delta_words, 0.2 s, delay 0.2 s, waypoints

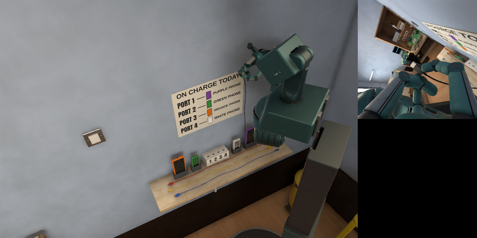R 207 650 1039, -87 34 -35, 30 94 15, 26, tips 0 30 107, 16 9 138, -14 8 138. Base. Camera 1285, -8 65 76, 99 12 0

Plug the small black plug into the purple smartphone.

R right 16 up 12 away 8 tipnear 1 cw 1 tipleft 1 close 15t500500500i488493492m511493492
